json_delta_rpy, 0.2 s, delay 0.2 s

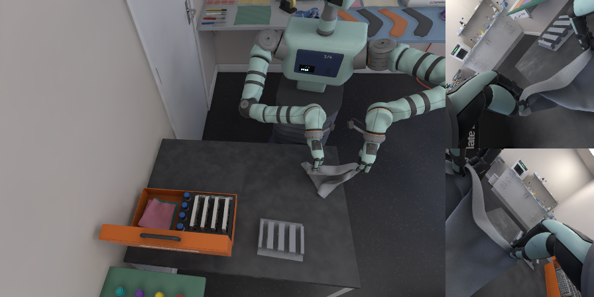R 531 74 139, 26 7 -96, 93 26 27, 0, tips 13 33 106, 19 42 105, 5 40 107. L 505 225 164, 0 0 -100, -99 -12 0, 0, tips 13 -36 103, 18 -47 105, 3 -46 105. Base. Camera 1122 -37 1010, -54 -25 -80, -31 95 -8

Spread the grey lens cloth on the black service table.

{"right": {"position": {"x": 5.9, "y": -1.3, "z": 23.9}, "rotation": {"roll": -0.7, "pitch": 2.6, "yaw": 0.0}}, "left": {"position": {"x": 4.9, "y": 1.0, "z": 19.9}}}
